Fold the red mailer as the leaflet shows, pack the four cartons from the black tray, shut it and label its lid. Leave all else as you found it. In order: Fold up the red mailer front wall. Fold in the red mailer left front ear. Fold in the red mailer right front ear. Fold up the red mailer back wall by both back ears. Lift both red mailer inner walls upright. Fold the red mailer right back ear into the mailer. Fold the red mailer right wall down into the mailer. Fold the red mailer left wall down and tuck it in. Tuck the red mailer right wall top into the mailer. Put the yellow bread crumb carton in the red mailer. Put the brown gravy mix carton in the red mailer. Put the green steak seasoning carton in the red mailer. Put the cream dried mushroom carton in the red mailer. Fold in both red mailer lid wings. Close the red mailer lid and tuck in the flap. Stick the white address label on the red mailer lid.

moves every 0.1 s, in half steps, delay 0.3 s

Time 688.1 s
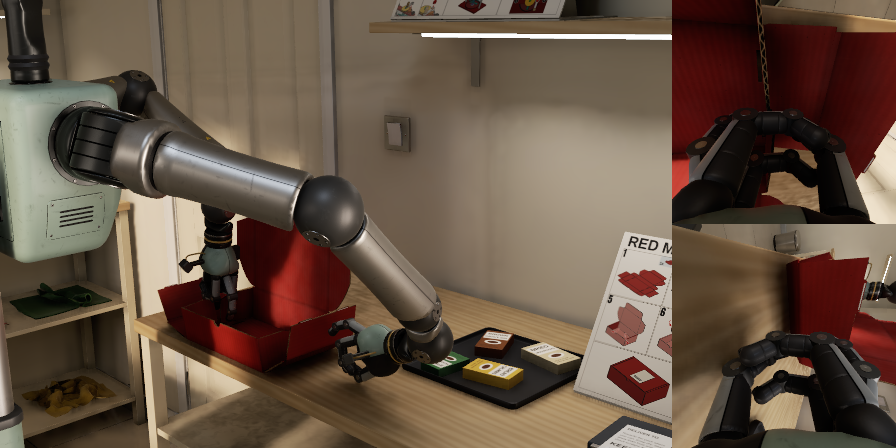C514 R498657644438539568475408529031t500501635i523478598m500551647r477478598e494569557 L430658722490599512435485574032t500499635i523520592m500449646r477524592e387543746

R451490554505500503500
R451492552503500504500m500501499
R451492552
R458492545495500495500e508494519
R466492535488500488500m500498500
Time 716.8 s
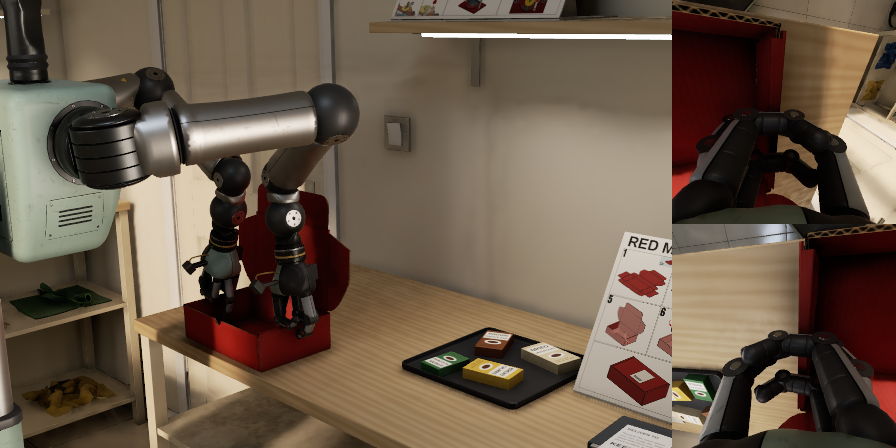C514 R478655666510599489433514573021t500502635i523480598m500541647r477480599e495542618 L428656721477594525437467570022t500495632i523520590m500455649r477524592e399540735

R499468496507500507500i500500501m500503499r500501501 L494472501480500481500t500524516m500504500
R499464496512502510500m500492501 L494472501478500480500t500521514m500505500
R499466496515502513500t500500499 L494470501476500480500t500506505m500503500
R499466496515500515500t500501496 L496464501476500480500t500496499m500500499
R499466496515500515500t500501498 L496458501476500480500t500493497m500498499
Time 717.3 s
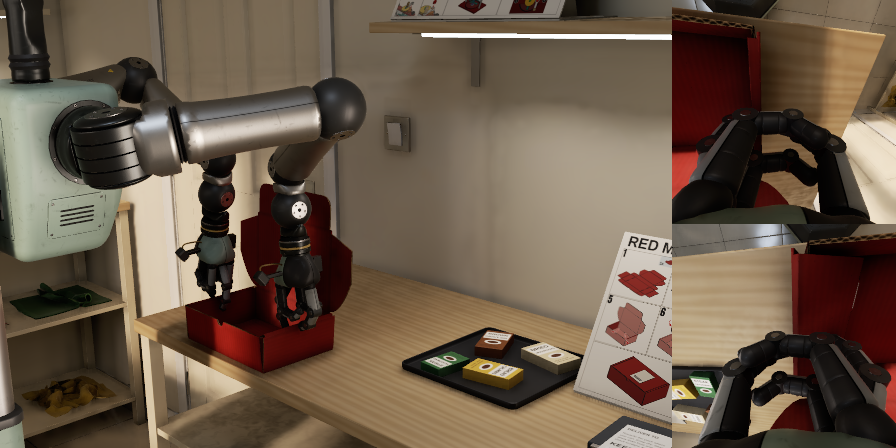C514 R480647664503600497433505574033t500501635i523478597m500552645r477478597e498539608 L427649722493599508433490574031t500506638i523520591m500457649r477524593e384535747

R500472498514500511500t500500501e503490455 L496464501482500483500t500494497m500497498
R500486498e502492477 L498482500492500491500
hold
Rt500499501 Lt500499499
Lm500499499
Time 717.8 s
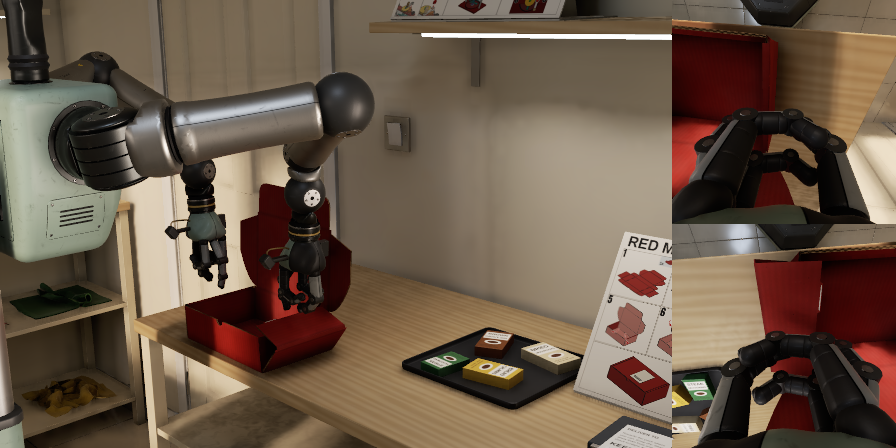C514 R479641664494600507433491574028t500502634i523478597m500548645r477478597e500536594 L427641722507600493433509574026t500500636i523520591m500456648r477524593e365533756

hold
L496500499
L492500500
hold
hold
